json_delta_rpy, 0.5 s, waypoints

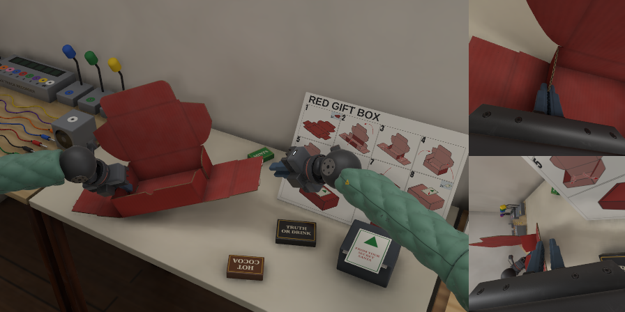R 830 -351 146, 55 67 -50, -4 -58 -82, 12. L 845 54 36, 54 -31 -78, -2 -93 36, 3. Base. Camera -173 -366 948, 79 10 -60, 12 -99 -1

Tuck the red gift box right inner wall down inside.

{"right": {"position": {"x": 3.0, "y": 60.8, "z": 0.0}, "rotation": {"roll": 0.3, "pitch": -0.7, "yaw": 0.6}, "grip": 0.20}, "left": {"position": {"x": 0.6, "y": 0.3, "z": -0.9}, "rotation": {"roll": -0.7, "pitch": 0.0, "yaw": -0.1}, "grip": 0.00}}
